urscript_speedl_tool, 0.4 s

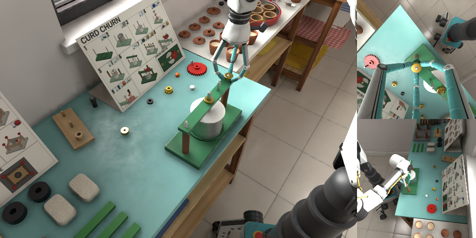R 167 586 688, 0 100 0, -32 0 -95, 24, tips 0 -18 199, 16 9 199, -16 10 200. Base. Camera 1556, 0 76 65, 100 0 0

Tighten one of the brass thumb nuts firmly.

speedl(in_tool([0.000, -0.002, 0.002, 0.00, 0.00, 0.35]), a=5)
rq_move(217)
set_thumb([0.000, -0.026, 0.006])
set_index([0.035, 0.015, 0.011])
set_middle([-0.035, 0.024, 0.012])
set_base([0.000, 0.000, 0.000])
